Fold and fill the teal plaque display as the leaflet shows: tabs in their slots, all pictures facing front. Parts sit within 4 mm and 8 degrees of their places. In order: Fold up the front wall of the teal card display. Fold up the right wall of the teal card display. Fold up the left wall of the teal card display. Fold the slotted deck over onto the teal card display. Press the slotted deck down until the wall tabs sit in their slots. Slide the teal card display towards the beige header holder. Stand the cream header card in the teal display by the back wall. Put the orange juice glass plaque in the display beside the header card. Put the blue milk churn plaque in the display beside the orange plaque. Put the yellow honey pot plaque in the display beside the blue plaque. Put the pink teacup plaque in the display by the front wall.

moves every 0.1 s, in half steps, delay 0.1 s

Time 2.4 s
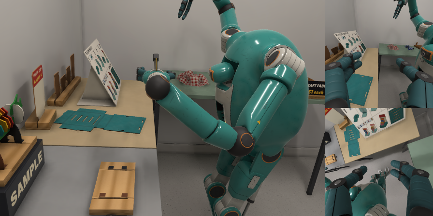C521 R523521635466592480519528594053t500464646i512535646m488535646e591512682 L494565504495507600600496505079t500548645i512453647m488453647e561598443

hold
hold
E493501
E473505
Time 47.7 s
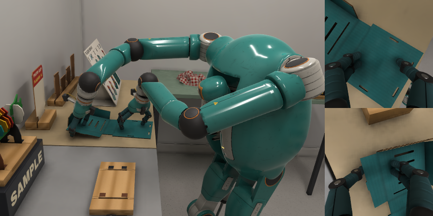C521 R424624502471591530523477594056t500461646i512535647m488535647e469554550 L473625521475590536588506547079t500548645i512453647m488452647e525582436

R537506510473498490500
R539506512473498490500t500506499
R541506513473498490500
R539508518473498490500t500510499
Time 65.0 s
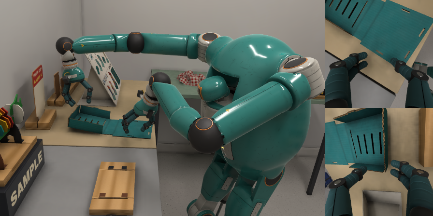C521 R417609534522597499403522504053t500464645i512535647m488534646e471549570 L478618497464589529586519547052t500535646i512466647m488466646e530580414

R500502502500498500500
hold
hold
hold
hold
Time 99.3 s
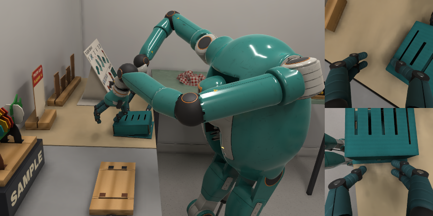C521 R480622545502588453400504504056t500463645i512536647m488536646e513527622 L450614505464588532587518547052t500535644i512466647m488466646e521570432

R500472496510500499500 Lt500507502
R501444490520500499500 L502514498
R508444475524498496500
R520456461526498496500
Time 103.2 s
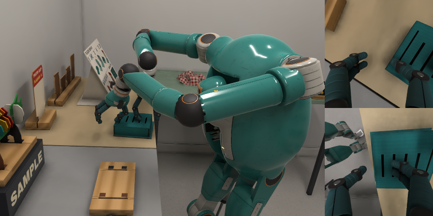C521 R491616520506600499400506504055t500463645i512534646m488535646e480548594 L451614505464588531587519546052t500535645i512466647m488466646e521570431

Ri500503500 Lt500506502
R500514502i500503501
Ri500503501m500502502
R500514502
Ri500504502m500503502 Lt500507501
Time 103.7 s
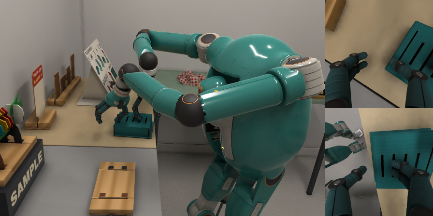C521 R491616520505600500400505504054t500463645i512534646m488534646e480548594 L451613505465588532587518546051t500534645i512466647m488466646e521570431

hold
Ri500505502m500504502 L498512498
R500512502 L498510498
R500510502m500505502 L498504500t500507501
R498506502i500505502 L498498500t500507501
R498502502i500505501 L500494500
R498502502i500505501 L500490500
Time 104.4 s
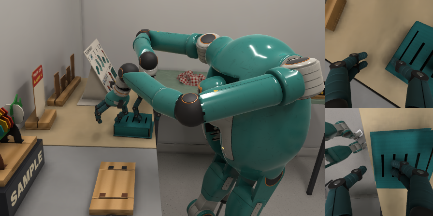C521 R491616520506600500400506504055t500463645i512535647m488535647e480548594 L451613505465588531587518546054t500537646i512466647m488466646e520570431

L498490500t500498500
R496504500i500504500 L505476492t500495499
R494504500i500503500m500503500 L518448475500502498500
R488504501 L533436452
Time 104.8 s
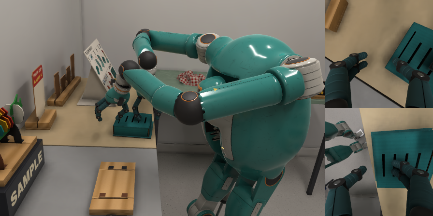C521 R491615520507600500400507504057t500463645i512537647m488537648e480548594 L451610504464588531587519546056t500539646i512466647m488466646e520568430

R484504503m500502499 L544446431498504498500
R474504504i500501500m500501499 L551456419t500499500
R456506505502498498500i500500499 L553462416500498500500e537500417
R444506508502496498500i500499500m500499500 L553466416502494500500
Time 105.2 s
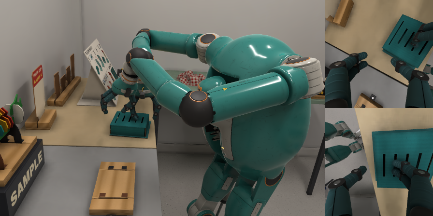C521 R488615520507600500400507504058t500463645i512538647m488538647e481548595 L460597491465588531588520544053t500536645i512466647m488466646e523563414

R440506508500496500500 L553466414504490500500
R440506508500496500500 L555468414504488502500
R440506508500496500500 L555470414502486502500
R440506508500496498500i500502500 L555470414504484502500
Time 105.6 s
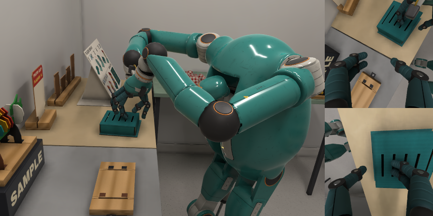C521 R476615522507600500400507501055t500463645i512535647m488535646e481547595 L472589472461587530584520551053t500536645i512466647m488466646e534563396

R441508510500496498500 L555470414504484504500
R440508508500496500500 L555472414504482504500e578500433
R440508508502496500500 L555472414506478506500
R440508508502496498500i500503501m500504501 L555474414506476506500
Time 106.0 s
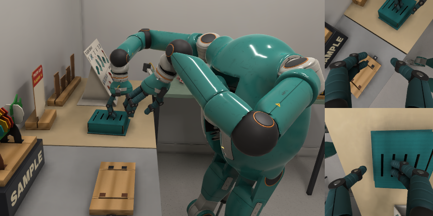C521 R463615523507600500400507498054t500463645i512534646m488534646e480548594 L485581453454585527576521562053t500536645i512466647m488466646e550562380

R441508510500496498500i500504501m500505501 L555474414506476506500
R441510510 L555472414506476506500
R443510510500496500500m500506501 L553472414506476506500
R452510507 L553474414506474506500
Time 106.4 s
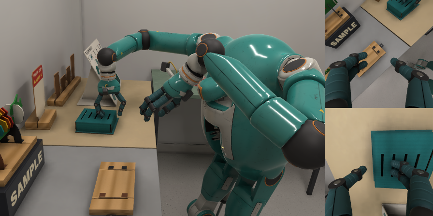C521 R450615524507600500400507495054t500463645i512534646m488534646e479549591 L497575434445580522562522575053t500536645i512466647m488466646e572559368

R466510504i500505501 L555474414506474508500
R480510503m500507501 L553474416506474508500
R490508503 L547476425506476506500e618464502
R496506502 L542478431506476506500e593494510
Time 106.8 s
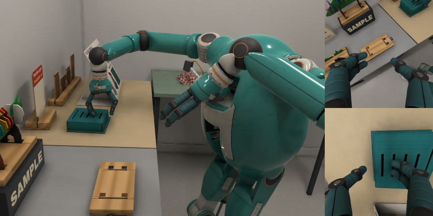C521 R443615525506600500400506494055t500463645i512535646m488535646e478549589 L509569415437576515545520587053t500536645i512466647m488466646e601551363

R498502502 L542478431506476506500e575526513
R498498502 L544478429504476506500e563546514
R490476501500504502500 L547474423505476508500
R474446498499510510500 L553472416506474508500
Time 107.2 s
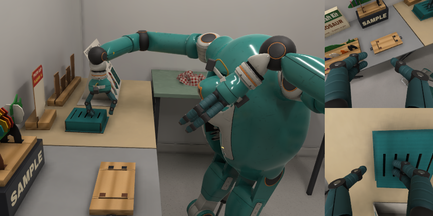C521 R442615525506600500400506494059t500463645i512539647m488539647e477549589 L519564400432573507528518594053t500536645i512466647m488466646e618555366

R458432497497516520500i500498500m500497500 L556472412506472508500
R446438495498520526500i500497499m500496499 L556474412506472508500
R436448496496522526500 L557474414506474508500
R430454496496522528500 L555472412506474506500
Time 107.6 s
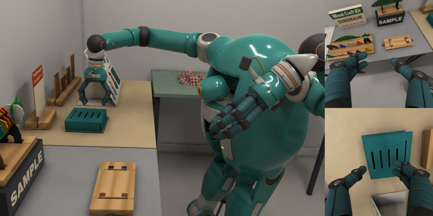C521 R434603525493600498400493505058t500463645i512538647m488538647e478544589 L531557382427568497509514599053t500536645i512466647m488466646e628568370

R428456497496524528500i500499500m500499500 L555472412506474506500
R428458497496524528500 L555472414504474506500
R444472500493534520500 L542482435504482504500
R474488502487550509500e498492494 L518492471502492502500
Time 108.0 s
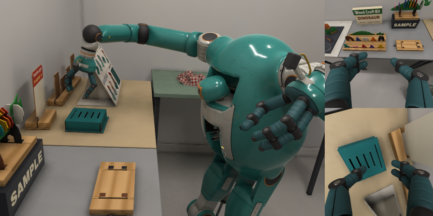C521 R417592524472596498406474523056t500463645i512536646m488536646e476541586 L543551363425565486489509599053t500536645i512466647m488466646e632573373

R494500500478570503500
R500502500470588500500
R502502500466596500500
R502502500466600500500
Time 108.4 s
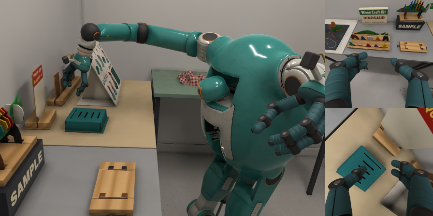C521 R414591524468595499431478569056t500463645i512536647m488536646e476541585 L545550359425564484486508599053t500536645i512466647m488466646e633573374

R502502500468600498500
R500502500466600498500
R500502500466600500500
R500500500466600500500
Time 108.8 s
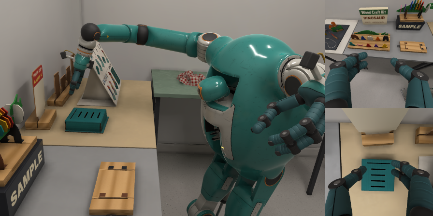C521 R414591524468595499498501600056t500463645i512536647m488536646e476542586 L545550359425564484486508599053t500536645i512466647m488466646e633573374

R500500498466600498500
R500502500466600498500
R500502500468600498500
R500500500468600500500
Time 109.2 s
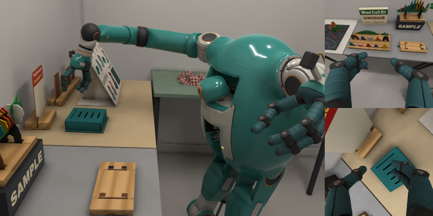C521 R414591524468595498566523571056t500463645i512536647m488536646e476545585 L545550359425564484486508599053t500536645i512466647m488466646e633573374

R500500500472588500500
R502502500478568499500
R500502500486542499500
hold
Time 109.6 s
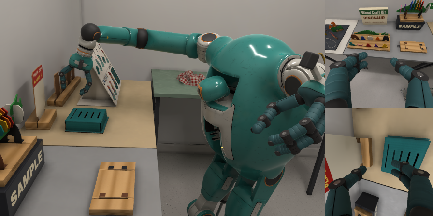C521 R414591524468595499594532512056t500463645i512536647m488536646e476546585 L545550359425564484486508599053t500536645i512466647m488466646e633573374

hold
R500500500500500500500
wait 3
B500499501
R502500502 B500497503
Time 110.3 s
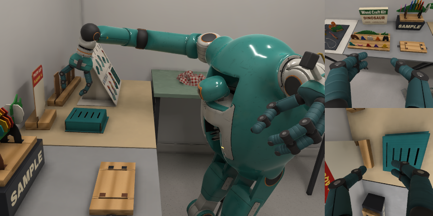C521 R414591524468595499595532504056t500463645i512536647m488536646e476547585 L545550359425564484486508599053t500536645i512466647m488466646e633573374

R504500502500502500500 B499495505
R506500504500504500500 B499493506
R508500504 B499491508
R508500502500504500500 B498490509
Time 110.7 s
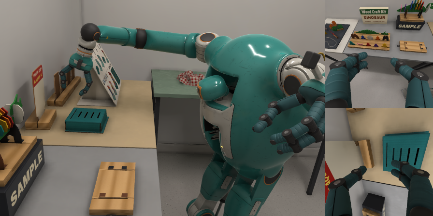C521 R414591524468595499595532504056t500463645i512536647m488536646e474547586 L547550361425564483484508598053t500536645i512466647m488466646e634573376

R508502502500504500500 B498488511
R510500504500504500500 B498487512
R512500504500506500500 B498486513
R512502504500506500500 B498485514
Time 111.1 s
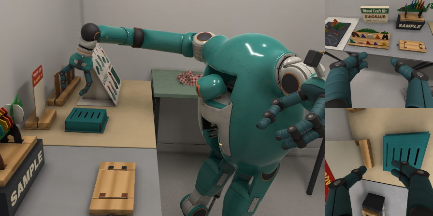C521 R414591524468595499595532505056t500463645i512536647m488536646e471546588 L550550365426564480481508598053t500536645i512466647m488466646e637573383

R512500504500506500500 B498485514
R512500504500506500500 B498484514
R512500502500506500500 B498484515
R512500502500506500500 B498485515
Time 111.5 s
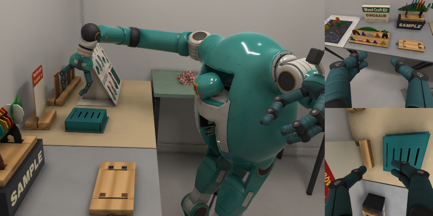C521 R414591524468595499595532504056t500463645i512536647m488536646e466546591 L554550370427564477477508597053t500536645i512466647m488466646e640573392

R512500502500506500500e502492506 B498485514
R512500503500504500500 B498485513
R510500503500504500500 B498486512
R508500503500506498500 B499488511
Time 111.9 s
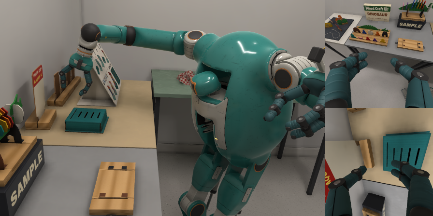C521 R414591524468595499595532505056t500463645i512536647m488536646e460545594 L558550376428564474473508596053t500536645i512466647m488466646e643574401

R508500501 B499490510
R508500499500502500500 B499491509
R508500501500502500500 B499492507
R504500502500502500500 B499494506
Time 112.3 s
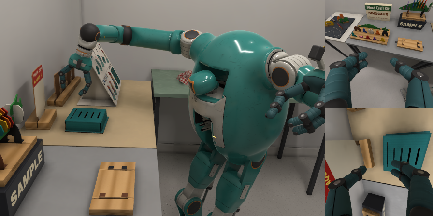C521 R414591524468595499595532505056t500463645i512536647m488536646e456545595 L561550379429564472470508595053t500536645i512466647m488466646e644574408

R502500502500502500500 B499496504
hold
hold
hold
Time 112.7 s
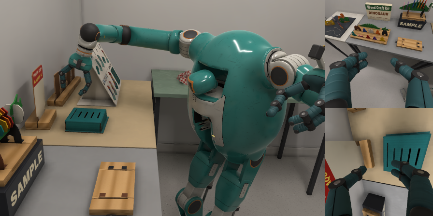C521 R414591524468595499595532505056t500463645i512536647m488536646e455545596 L561550381429564471469508595053t500536645i512466647m488466646e645573410

hold
hold
R474466497500498500500t500505500i500495500m500495500
R448434494500496502500t500512500i500488500m500488500
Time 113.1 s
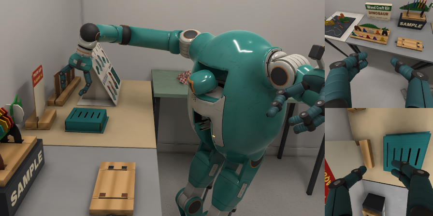C521 R413590524468595499595532505056t500463645i512536647m488536646e455545596 L561550381429564471469508595053t500536645i512466647m488466646e645573410

R438420493500494502500t500512500i500488500m500488500
R438424495500492502500t500505500i500497500m500496500
R434426497500490502500t500508498i500494499m500494499
R434434497500490502500t500503500i500497500m500497500
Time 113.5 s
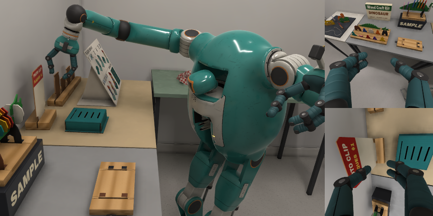C521 R400573523467594497594533510036t500473646i512526647m488526647e453539589 L561550381429564471469508595053t500536645i512466647m488466646e645573410

R444456496500494502500t500509498i500493499m500493499
R460480498t500517494i500486496m500486496
R478496500t500502500i500498500m500498500
R494500501500500502500t500495502i500502501m500502501
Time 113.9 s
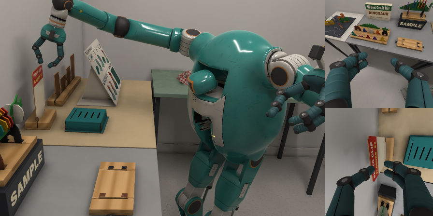C521 R389565522467594496593533513014t500486642i512517645m488517644e452535580 L561550380429564471469508595053t500536645i512466647m488466646e645573410

hold
Rt500494502i500504501
hold
hold
R484510498
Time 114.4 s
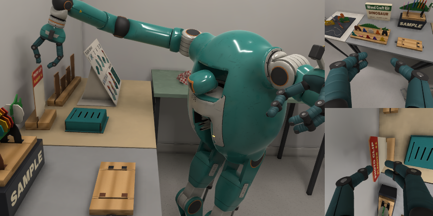C521 R389565522466594496593534513027t500478645i512521646m488521646e452535580 L561550381429564471469508595053t500536645i512466647m488466646e645573410

R470520497500500502500
R474526495
R484526498
R494526499
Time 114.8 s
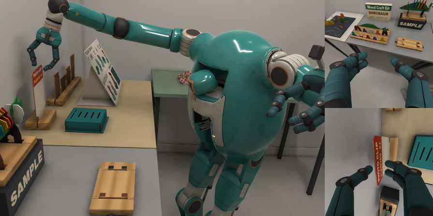C521 R384569521466594495593534513027t500477646i512522646m488521646e452536577 L561550381429564471469508595053t500536645i512466647m488466646e645573410

R500526500
R502526500
R500524500
R500516500
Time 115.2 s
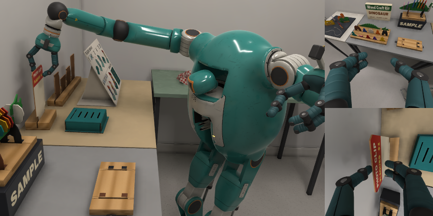C521 R384575521466594495593535513027t500477646i512522646m488521646e452539578 L561550381429564471469508595053t500536645i512466647m488466646e645573410

hold
hold
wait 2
Rt500505500i500494500m500493499
Ri500491497m500491497
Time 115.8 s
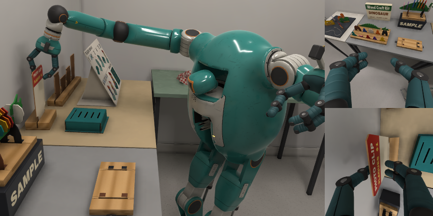C521 R384577521466594495593535513027t500477646i512522646m488521646e452540579 L561550381429564471469508595053t500536645i512466647m488466646e645573410

Ri500491497m500491497
Ri500491497m500491497
Rt500501500i500491496m500491496
Ri500491496m500491496
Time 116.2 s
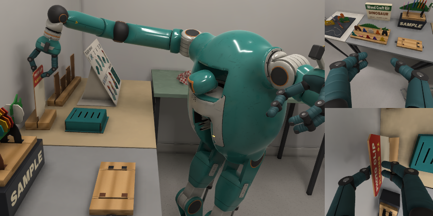C521 R384577521466594495593535513013t500482646i512513644m488512644e452540579 L561550381429564471469508595053t500536645i512466647m488466646e645573410

Ri500491496m500491496
Ri500492497m500493497
Ri500493497m500493497
Ri500493497m500493497
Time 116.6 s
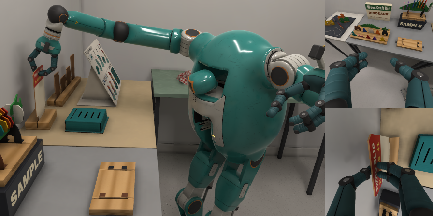C521 R384577521466594495593535513003t500483646i512503640m488502639e452540579 L561550381429564471469508595053t500536645i512466647m488466646e645573410

Ri500494497
Ri500494497m500493497
R500498500t500502499i500493496m500493496
R500494500t500504499i500493496m500493496
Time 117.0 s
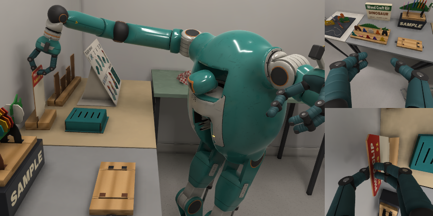C521 R384577521466594495593535513000t500481646i512497637m488497637e452540579 L561550381429564471469508595053t500536645i512466647m488466646e645573410

R500486500t500506498i500493496m500493495
R500468500t500509497i500494496
R504452500t500512496
R520442500499502506500
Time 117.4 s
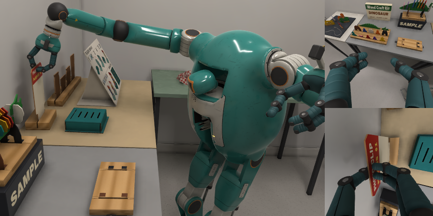C521 R383573521466594495593535513000t500480646i512494636m488494636e452538578 L561550381429564471469508595053t500536645i512466647m488466646e645573410

R540442500499502512500
R564460503498504518500
R582480503498506522500
R596496505497506524500
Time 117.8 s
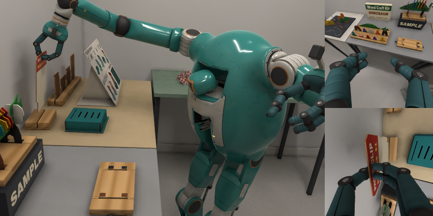C521 R392562522458590495590543511000t500480646i512494636m488494635e453534585 L561550381429564471469508595053t500536645i512466647m488466646e645573410

R602502505498506522500
R606508506500506520500
R606512506500506520500
R604518505498506518500
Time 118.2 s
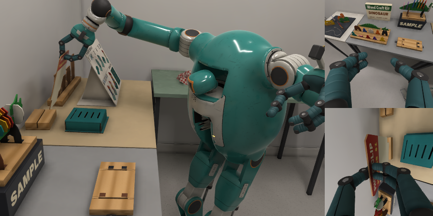C521 R413561523442582496581558507000t500480646i512494636m488494635e456534597 L561550381429564471469508595053t500536645i512466647m488466646e645574410

R602524505498506516500e502496502
R584526505499504512500e500486496
R558526504499502508500e501484494
R528524503e500490496
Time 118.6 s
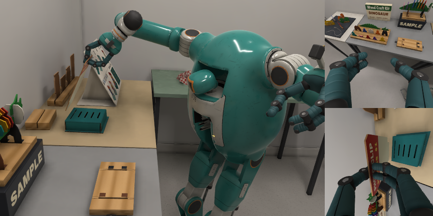C521 R434566525432573497573568503000t500480646i512494636m488494635e457533599 L561550381429564471469508595053t500536645i512466647m488466646e645573410

R502514500500502500500e502490500
R494510499e502494500
R496504500500500500500
hold
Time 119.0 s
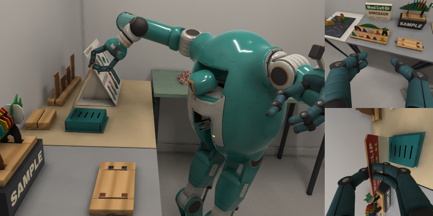C521 R437570525431572498572569502000t500480646i512494636m488494635e457531598 L561550381429564471469508595053t500536645i512466647m488466646e645573410

hold
hold
R500498500
hold
hold
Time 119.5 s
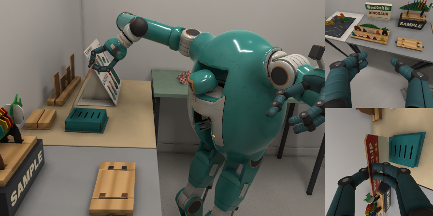C521 R437570525431572498572569502000t500480646i512494636m488494635e457531598 L561550381429564471469508595053t500536645i512466647m488466646e645573410

R494512501500500498500
R487522505500498496500
R493520505
R502510502
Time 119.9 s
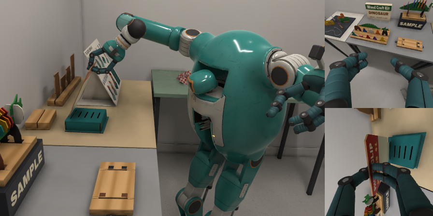C521 R436573526432573497573568503000t500480646i512494636m488494635e457532599 L561550381429564471469508595053t500536645i512466647m488466646e645573410

R506506499
R506506499
R504506500
R502504500500500498500
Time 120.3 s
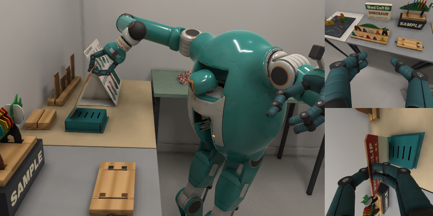C521 R437574526432573497573568503000t500480646i512494636m488494635e457532600 L561550381429564471469508595053t500536645i512466647m488466646e645573410

R492498501501500492500
R480492500502500486500
R462486500500502478500
R448482500501500470500
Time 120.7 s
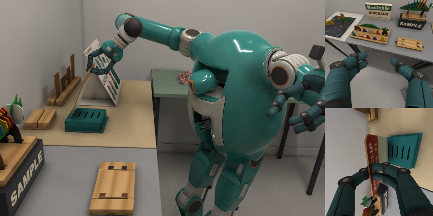C521 R434573526438578498578562503000t500480646i512494635m488494635e458532600 L561550381429564471469508595053t500536645i512466647m488466646e645573410

R438486499500500466500
R436490499500500466500
R440498499502500468500t500504499i500501501m500501501
R450506500501500474500t500506498i500503502m500503502
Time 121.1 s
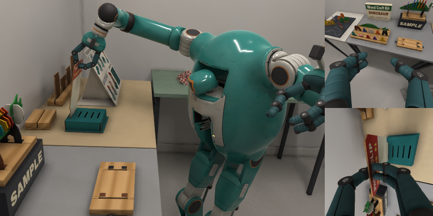C521 R422569525458591498591542503000t500480646i512493635m488493635e457531599 L562550381429564471469508595053t500536645i512466647m488466646e645573410

R470510501502500486500t500509497i500504502m500504503
R490506501t500511496i500503502m500503503
R500504500t500512496i500501501m500501502
Rt500511496i500498500m500498500
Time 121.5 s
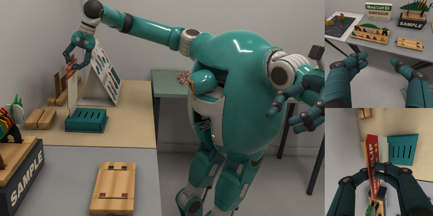C521 R417570525467594499594533503000t500483645i512498637m488498638e456532596 L561550381429564471469508595053t500536645i512466647m488466646e645573410

hold
R500506500500500498500
hold
hold
